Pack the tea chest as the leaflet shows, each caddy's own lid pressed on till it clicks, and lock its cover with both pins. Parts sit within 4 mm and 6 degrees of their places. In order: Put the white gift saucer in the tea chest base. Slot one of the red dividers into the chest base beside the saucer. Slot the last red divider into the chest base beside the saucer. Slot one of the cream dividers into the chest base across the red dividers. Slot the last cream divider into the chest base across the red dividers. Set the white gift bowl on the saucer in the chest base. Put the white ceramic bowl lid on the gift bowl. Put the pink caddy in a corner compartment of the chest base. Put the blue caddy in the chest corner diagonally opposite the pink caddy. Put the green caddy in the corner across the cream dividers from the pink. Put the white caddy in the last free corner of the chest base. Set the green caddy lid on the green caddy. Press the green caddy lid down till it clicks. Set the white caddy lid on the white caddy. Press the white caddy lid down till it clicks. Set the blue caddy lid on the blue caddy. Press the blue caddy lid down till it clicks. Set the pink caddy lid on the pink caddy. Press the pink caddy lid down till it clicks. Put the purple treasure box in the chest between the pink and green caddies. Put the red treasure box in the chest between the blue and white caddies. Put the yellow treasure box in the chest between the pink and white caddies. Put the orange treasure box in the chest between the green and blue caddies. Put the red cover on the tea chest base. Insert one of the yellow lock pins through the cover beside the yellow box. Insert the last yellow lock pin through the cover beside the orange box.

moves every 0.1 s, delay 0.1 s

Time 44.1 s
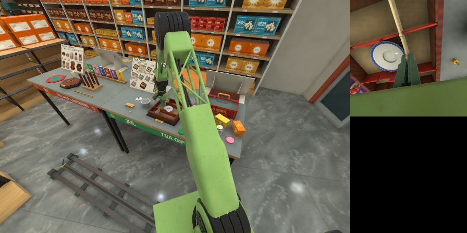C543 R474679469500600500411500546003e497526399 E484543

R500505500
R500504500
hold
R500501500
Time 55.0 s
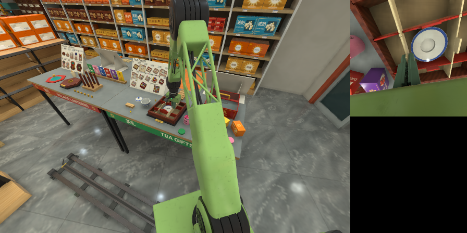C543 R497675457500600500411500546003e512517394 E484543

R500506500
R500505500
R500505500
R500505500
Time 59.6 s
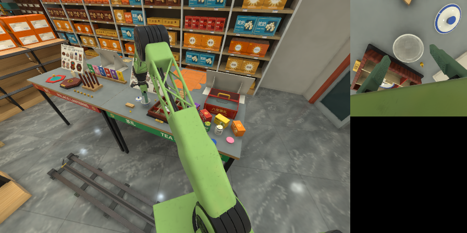C543 R435666483500600500458500591102e477536399 E484543

R500512499
R500516499
R500516500
R500513500
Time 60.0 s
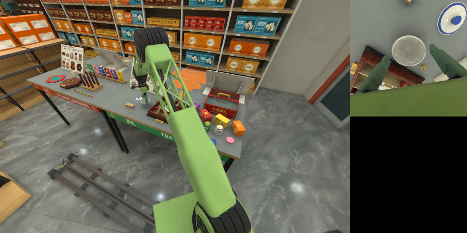C543 R435672483500600500458500591102e476539400 E484543

R500510500
hold
R500502500
R500500500500500500479
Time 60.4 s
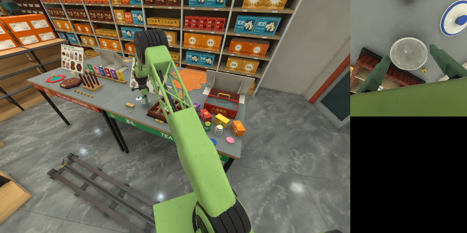C543 R435675483500600500458500591102e475540401 E484543

hold
hold
hold
hold
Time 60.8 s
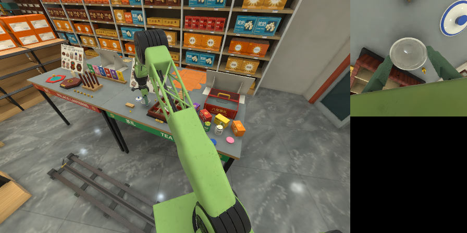C543 R435675483500600500458500591085e475540401 E484543

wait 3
R500491500
R500480500
R504464498
R511456496
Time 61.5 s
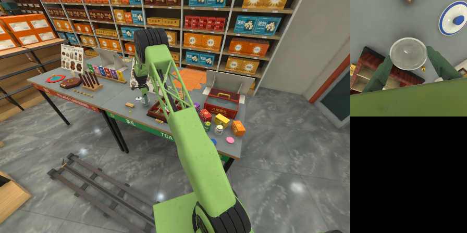C543 R435669482500600500458500591085e477536398 E484543

R528466490
R543485484
R551497481
R552498479500499500500
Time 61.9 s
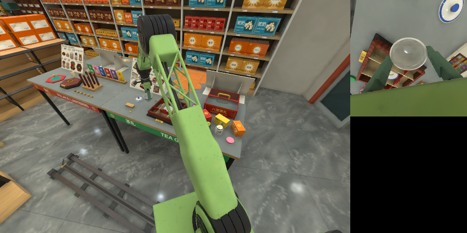C543 R448658477500600500458500591085e487523393 E484543

R553499480
R553500480
R552500480
R550501481
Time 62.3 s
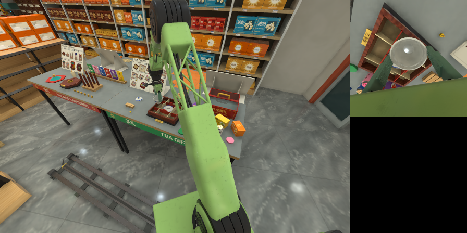C543 R471658469500600501457499590085e500514389 E484543

R539512485
R525523491
R511525496
R503517498
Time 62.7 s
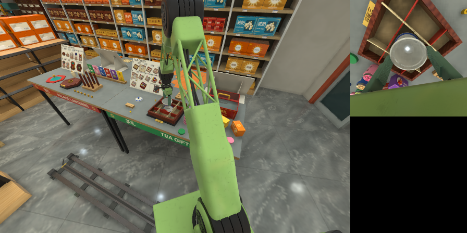C543 R486664464500600500457500590085e506514391 E484543

R500508499
hold
hold
hold
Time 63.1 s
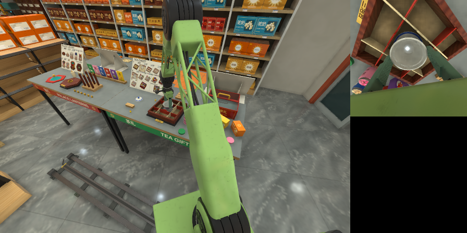C543 R486668463500600500457500590085e506516392 E484543

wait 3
R500501500
R499502500500501500500
R499503499
R500504499
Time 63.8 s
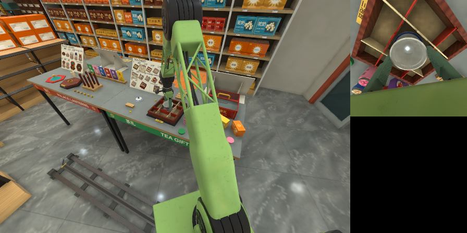C543 R486668463500600500458500591085e506516392 E484543

R500504500
R500503501
R500502500
R500501500
